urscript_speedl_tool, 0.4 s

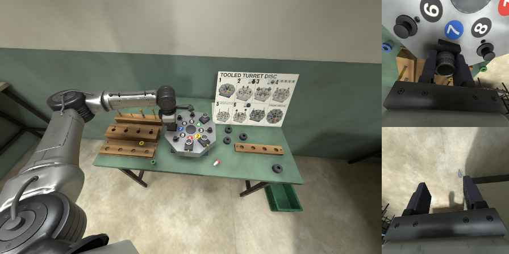R 419 366 -212, 0 100 0, 100 0 -3, 61. L -98 511 395, -1 100 0, 3 0 -100, 31. Base. Head 40 54. Camera 630, 0 80 59, 100 0 0

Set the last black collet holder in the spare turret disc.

speedl(in_tool([0.000, 0.000, 0.000, 0.00, 0.00, 0.00]), a=5) # right
rq_move(91) # right
speedl(in_tool([0.000, 0.000, 0.000, 0.00, 0.00, 0.00]), a=5) # left
rq_move(129) # left
set_base([0.000, 0.000, 0.000])
set_head([0.00, 0.00])
